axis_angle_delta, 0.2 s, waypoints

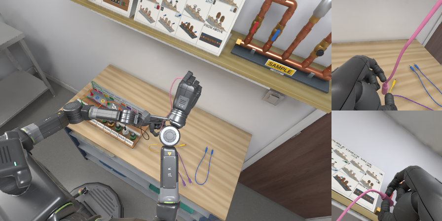R 616 -235 1534, 95 27 -17, 16 5 99, 1, tips 18 34 106, 19 56 108, 7 45 63, -10 43 56, -22 42 50. L 585 -178 1077, 1 -74 -67, -99 -8 7, 13, tips 18 -28 106, 18 -67 108, 7 -44 74, -10 -40 66, -21 -39 60. Base. Camera 151 -430 2035, 49 28 -83, 63 -77 10

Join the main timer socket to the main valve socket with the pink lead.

right position: 0.0 0.0 0.0; rotation: 0.98 0.14 -0.14 0.1; gripper: 0.0; thumb: 0.1 0.5 -0.2; index: 0.1 -0.5 -0.3; middle: 0.0 0.0 0.0; ring: 0.0 0.0 0.0; little: 0.0 0.0 0.0
left position: 0.1 0.1 0.0; rotation: 0.95 -0.31 0.00 0.7; gripper: 0.5; thumb: -0.1 -0.5 0.0; index: 0.0 0.5 0.0; middle: 0.0 0.0 0.0; ring: 0.0 0.0 0.0; little: 0.0 0.0 -0.1
base: 0.0 0.0 0.0
